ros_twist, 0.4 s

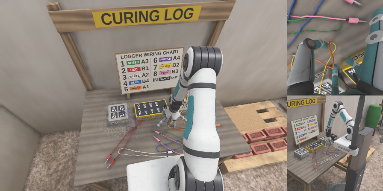R 484 -113 82, 0 0 -100, 100 2 0, 66, tips 0 -41 144, 113 -37 129, 24 34 143, -24 32 142, -113 -37 129. Base. Camera 19 172 976, 63 -12 -76, -18 -98 0

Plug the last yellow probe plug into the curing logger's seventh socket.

twist: {linear: {x: -0.010, y: -0.025, z: 0.017}, angular: {x: 0.00, y: 0.00, z: 0.00}}
gripper: {position: 0.070}
thumb: {thumb_x: 0.000, thumb_y: 0.000, thumb_z: 0.000}
index: {index_x: 0.000, index_y: 0.000, index_z: 0.000}
middle: {middle_x: 0.000, middle_y: 0.000, middle_z: 0.000}
ring: {ring_x: 0.000, ring_y: 0.000, ring_z: 0.000}
little: {little_x: 0.000, little_y: 0.000, little_z: 0.000}
cmd_vel: {linear: {x: 0.000, y: 0.000}, angular: {z: 0.000}}
